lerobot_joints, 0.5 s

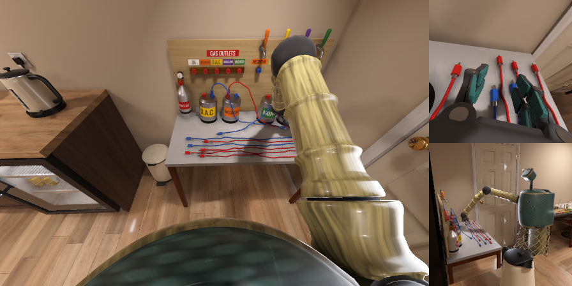R joints 113 5 -24 78 -45 -52 -52, 762 -658 75, -29 -76 -58, -93 36 1, 58. Torso joints 557. Base. Camera 130 -10 686, 69 -8 -72, -12 -99 0
{"j1.pos": 112.9, "j2.pos": 5.2, "j3.pos": -24.1, "j4.pos": 78.3, "j5.pos": -44.7, "j6.pos": -52.3, "j7.pos": -51.8, "grip.pos": 52, "t1.pos": 557.2, "forward.pos": 0.0, "left.pos": 0.0, "turn_left.pos": 0.0}

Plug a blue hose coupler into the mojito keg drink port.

{"j1.pos": 112.3, "j2.pos": 4.6, "j3.pos": -24.5, "j4.pos": 78.8, "j5.pos": -45.3, "j6.pos": -50.8, "j7.pos": -50.6, "grip.pos": 52, "t1.pos": 557.0, "forward.pos": 0.0, "left.pos": 0.0, "turn_left.pos": 0.0}
